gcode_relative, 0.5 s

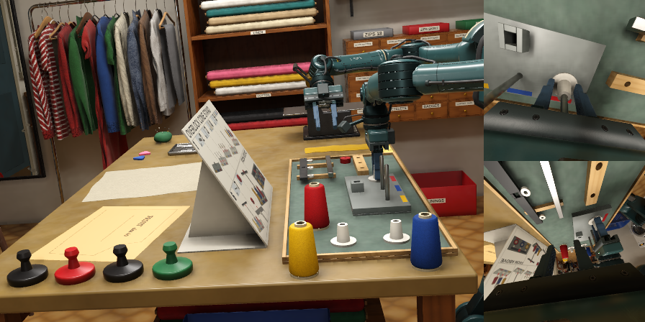R 494 -271 154, -2 70 -71, -100 -1 1, 36. L 374 -130 45, 0 0 -100, 0 -100 0, 38. Base. Camera 539 1387 476, 12 -96 -24, -99 -10 -10

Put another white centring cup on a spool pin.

T2 G91 G1 X-0.9 Y0.5 Z67.4
